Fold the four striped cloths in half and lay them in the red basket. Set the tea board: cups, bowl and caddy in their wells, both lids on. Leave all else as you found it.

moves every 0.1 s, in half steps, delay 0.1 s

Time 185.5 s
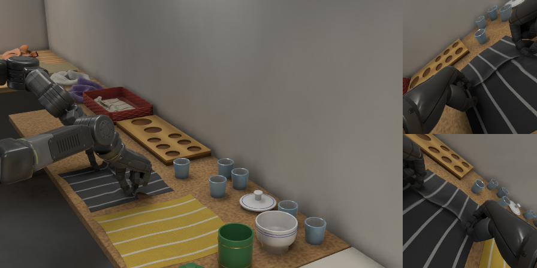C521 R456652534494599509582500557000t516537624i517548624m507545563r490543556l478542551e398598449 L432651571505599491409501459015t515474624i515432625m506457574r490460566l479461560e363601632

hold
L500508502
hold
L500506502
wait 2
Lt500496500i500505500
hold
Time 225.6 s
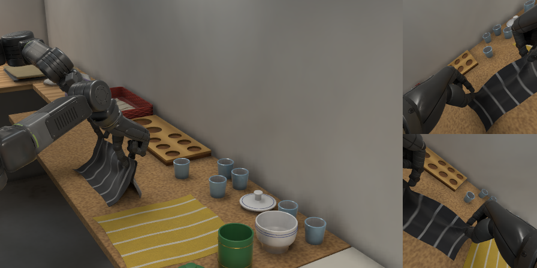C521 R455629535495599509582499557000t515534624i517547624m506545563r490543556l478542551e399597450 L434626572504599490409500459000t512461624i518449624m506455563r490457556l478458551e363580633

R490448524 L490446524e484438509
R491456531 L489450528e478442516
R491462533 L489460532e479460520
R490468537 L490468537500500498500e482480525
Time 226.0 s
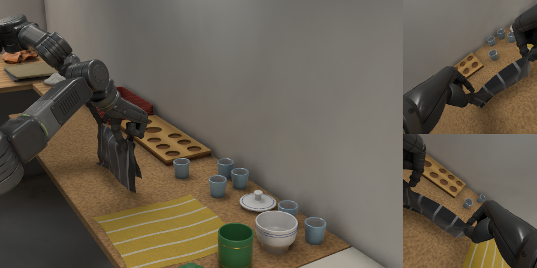C521 R454620540495599509583500556000t515534624i517547624m506545563r490543556l478542551e406595453 L432617577504599491409500459000t512461624i518449624m506455563r490457556l478458551e359569636

R490472543 L491472541e481486529
R491476549502500498500 L489474547
R490476553 L490476551500500498500
R490480555503500497500 L489482557
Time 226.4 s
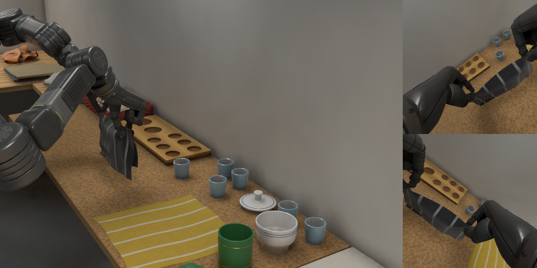C521 R453616549495599510583499556000t515534624i517547624m506545563r490543556l478542551e415594458 L431612586505599491409501459000t512461624i518449624m506455563r490457556l478458551e354567643

R489484557 L489486559501500496500
R490490551 L490490553
R493494541500500498500 L493494539
R495496521 L495496521
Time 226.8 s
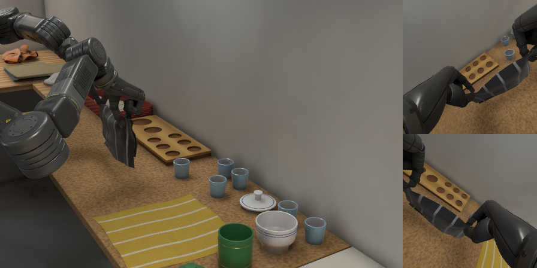C521 R451614559496599510582497556000t515534624i517547624m506545563r490543556l478542551e424592465 L429611596507599491409503459000t512461624i518449624m506455563r490457556l478458551e350567650

R496498507 L496498507502500498500
hold
hold
hold
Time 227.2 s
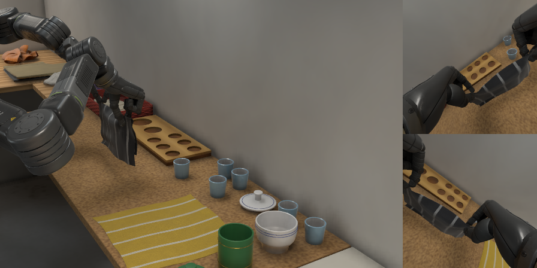C521 R451614560497599510582497556000t515534624i517547624m506545563r490543556l478542551e424591466 L429611597508599492409504459000t512461624i518449624m506455563r490457556l478458551e349567651

hold
hold
hold
hold
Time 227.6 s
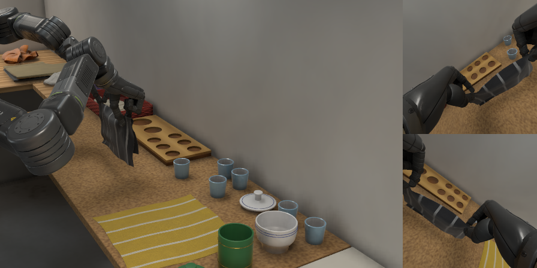C521 R451614560497599510582497557000t515534624i517547624m506545563r490543556l478542551e424591466 L429611597508599492409504459000t512461624i518449624m506455563r490457556l478458551e349567651

hold
hold
hold
hold
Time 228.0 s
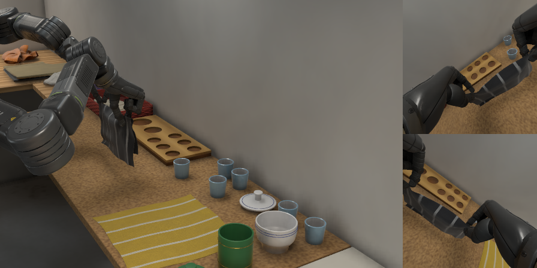C521 R451614560497599510582497557000t515534624i517547624m506545563r490543556l478542551e424591466 L429611597508599492409504459000t512461624i518449624m506455563r490457556l478458551e349567651

hold
hold
hold
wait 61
R493494515 L493494513
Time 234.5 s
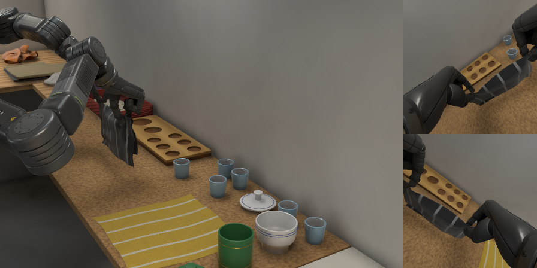C521 R451614560497599510582497556000t515534624i517547624m506545563r490543556l478542551e424591466 L429611597508599492409504459000t512461624i518449624m506455563r490457556l478458551e349567651

R489492530500500498500 L489492530
R482490553503500497500 L482490553500500498500
R479488567 L479490567e460496542
R475488574503502497500 L475488572501500496500e455498545
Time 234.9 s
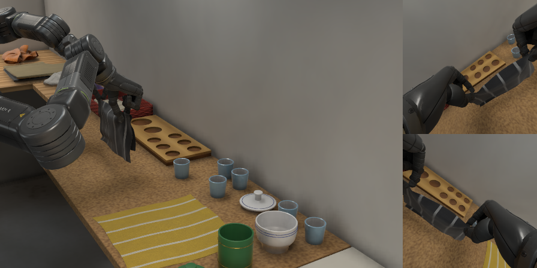C521 R448612570498599512582495556000t515534624i517547624m506545563r490543556l478542551e431590473 L426609608509599492409505459000t512461624i518449624m506455563r490457556l478458551e344568657

R475488574 L475486574501500496500e455502543
R473490572501500496500 L475490574e453510545
R475486574503500497500 L475488574500500498500e452506540
R475486574503500497500 L475488574503500497500
